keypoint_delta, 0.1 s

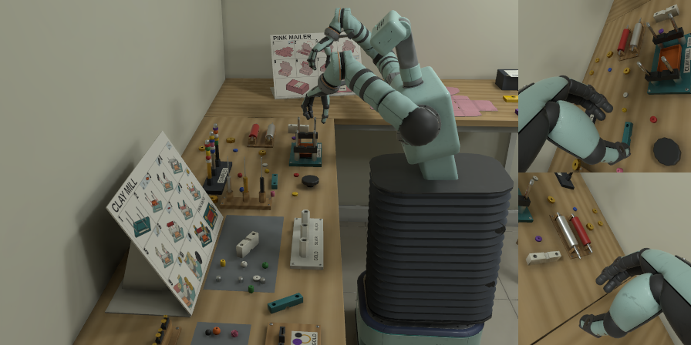R 228 556 2136, 0 100 0, -94 0 -33, 39, tips 12 13 104, 20 65 105, 6 65 105. L 157 554 1542, 0 100 1, 68 1 -73, 40, tips 12 -13 105, 20 -66 105, 5 -65 106. Base. Camera 783, -1 43 90, 100 2 0

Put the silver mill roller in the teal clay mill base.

R500500500504500502496500499t500500500i500500500m500500500 L497500449505500503496501493t500500500i499501500m499500500
